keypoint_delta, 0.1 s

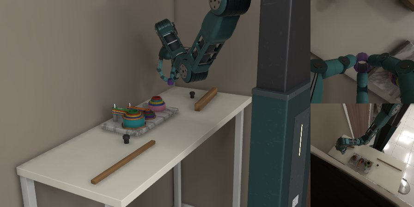R 54 470 1778, 0 100 1, -35 1 -94, 22, tips 0 -20 152, 17 10 152, -16 9 152. Base. Camera 590, -1 31 95, 100 3 0

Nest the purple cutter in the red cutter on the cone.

R473501447493501485507500510t500507497i491495496m509495496
